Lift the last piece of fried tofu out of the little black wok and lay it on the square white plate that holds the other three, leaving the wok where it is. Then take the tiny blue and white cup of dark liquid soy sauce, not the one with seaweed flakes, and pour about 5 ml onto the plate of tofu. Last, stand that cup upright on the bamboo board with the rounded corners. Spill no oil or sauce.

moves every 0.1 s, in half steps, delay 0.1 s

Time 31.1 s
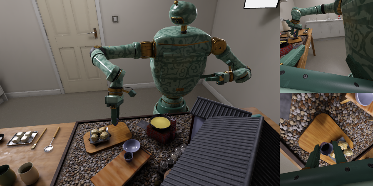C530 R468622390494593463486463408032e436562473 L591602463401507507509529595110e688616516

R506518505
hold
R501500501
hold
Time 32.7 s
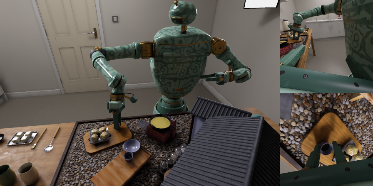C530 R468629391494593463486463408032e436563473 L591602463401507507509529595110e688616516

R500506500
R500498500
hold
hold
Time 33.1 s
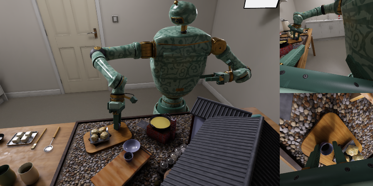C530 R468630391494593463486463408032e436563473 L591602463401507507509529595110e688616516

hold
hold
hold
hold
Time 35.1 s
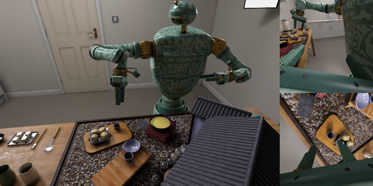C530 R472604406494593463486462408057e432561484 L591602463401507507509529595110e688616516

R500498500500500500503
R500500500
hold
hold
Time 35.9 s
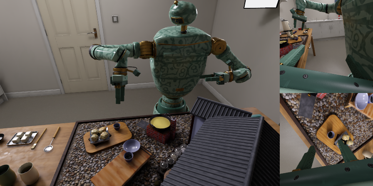C530 R473603406494593463486462408060e432561484 L591602463401507507509529595110e688616516

hold
hold
hold
hold
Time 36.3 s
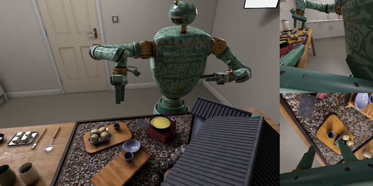C530 R473603406494593463486462408060e432561484 L591602463401507507509529595110e688616516

hold
hold
hold
hold
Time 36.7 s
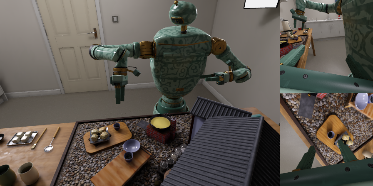C530 R473603406494593463486462408060e432561484 L591602463401507507509529595110e688616516

hold
hold
hold
hold
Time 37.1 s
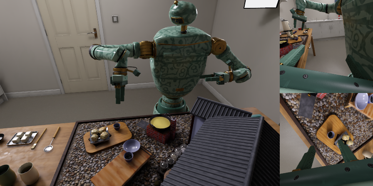C530 R473603406494593463486462408060e432561484 L591602463401507507509529595110e688616516

done
